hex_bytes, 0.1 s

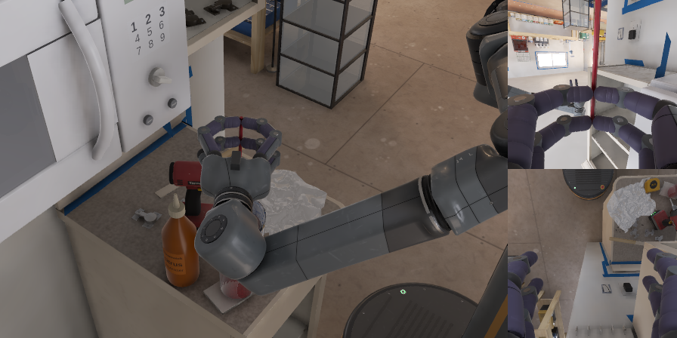R 116 490 1348, 0 100 0, -59 0 -80, 151, tips 22 -87 176, 22 87 176, -22 87 176, -22 -87 176. L -8 647 806, 5 1 100, -100 0 5, 0, tips 22 11 155, 22 -9 154, -22 -10 155, -22 10 156. Camera 1105, 1 68 73, 100 -2 0

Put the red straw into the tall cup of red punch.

8008008008008008000008008008008008008008008008008008008008E380380E801812803FFF800800800800800800800800800800800800
